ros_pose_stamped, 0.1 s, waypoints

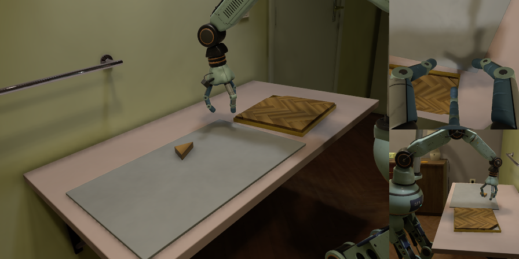R 472 299 87, -7 -11 -99, 100 2 -8, 77, tips 0 -47 146, 41 24 146, -40 23 146. Base. Camera -490 783 478, 86 -32 -40, -38 -92 -9
pose: {position: {x: 0.4723, y: 0.2985, z: 0.0871}, orientation: {x: 0.697, y: 0.714, z: -0.066, w: 0.014}}
gripper: {position: 0.0772}
thumb: {thumb_x: 0.0000, thumb_y: -0.0466, thumb_z: 0.1465}
index: {index_x: 0.0405, index_y: 0.0235, index_z: 0.1464}
middle: {middle_x: -0.0402, middle_y: 0.0233, middle_z: 0.1463}
base: {forward: 0.0000, left: 0.0000, turn_left: 0.000}

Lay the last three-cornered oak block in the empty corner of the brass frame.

pose: {position: {x: 0.4228, y: 0.4025, z: 0.0820}, orientation: {x: 0.555, y: 0.831, z: -0.031, w: 0.011}}
gripper: {position: 0.0773}
thumb: {thumb_x: 0.0000, thumb_y: -0.0468, thumb_z: 0.1465}
index: {index_x: 0.0403, index_y: 0.0232, index_z: 0.1462}
middle: {middle_x: -0.0404, middle_y: 0.0230, middle_z: 0.1461}
base: {forward: 0.0001, left: -0.0003, turn_left: 0.000}
